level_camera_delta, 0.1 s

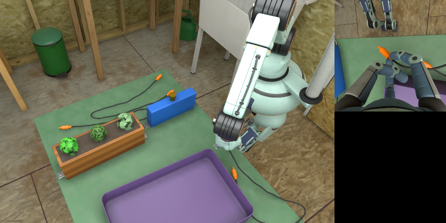R 266 849 569, 23 90 38, 3 38 -92, 15, tips 0 28 101, 9 3 142, -9 3 142. Base. Camera 1723, 3 77 64, 100 -4 0

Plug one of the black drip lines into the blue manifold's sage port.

R457495525490525493485t500501500i490500495m510499495 B500500500
